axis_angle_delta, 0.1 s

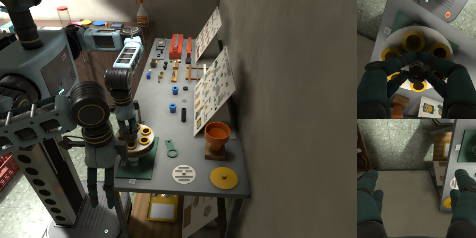R 404 -401 1147, 0 0 -100, 0 100 0, 112, tips 19 -66 131, 19 66 131, -19 66 131, -19 -66 131. L 365 -111 1030, 0 0 -100, -45 89 0, 0, tips 19 9 127, 19 -7 126, -19 -20 131, -19 20 131. Base. Camera 588 -749 1631, -5 77 -64, 100 6 0

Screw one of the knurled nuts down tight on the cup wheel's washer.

right position: 0.0 0.0 0.0; thumb: 0.0 0.0 0.0; index: 0.0 0.0 0.0; middle: 0.0 0.0 0.0; ring: 0.0 0.0 0.0
left position: 0.0 0.0 0.0; rotation: 0.27 0.16 -0.95 0.3; gripper: 0.0; thumb: 0.0 -0.4 -0.1; index: 0.0 0.7 -0.3; middle: 0.0 2.2 -0.9; ring: 0.0 -2.1 -0.9
base: 0.0 0.0 0.0
